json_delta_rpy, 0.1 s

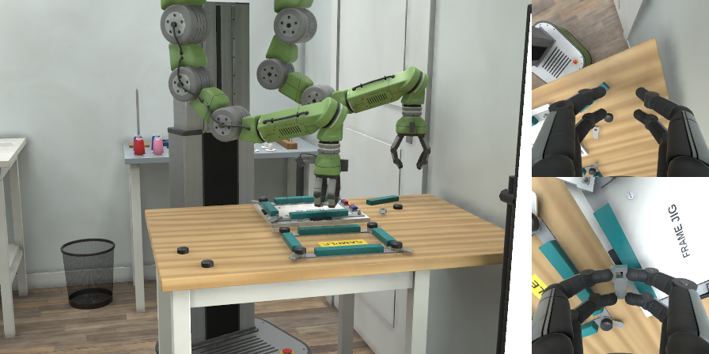R 481 5 48, -1 -2 -100, -65 76 -1, 15, tips 18 -16 130, 18 15 130, -18 13 129, -18 -12 129. L 414 393 116, 0 0 -100, 71 71 0, 41, tips 19 29 147, 18 -28 147, -18 -28 146, -18 29 146. Base. Camera 1862 -1165 509, -80 56 -20, 57 82 0

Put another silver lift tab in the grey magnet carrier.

{"right": {"position": {"x": 7.1, "y": 25.7, "z": -0.7}, "rotation": {"roll": -0.2, "pitch": 0.1, "yaw": -4.0}, "grip": 0.00}}
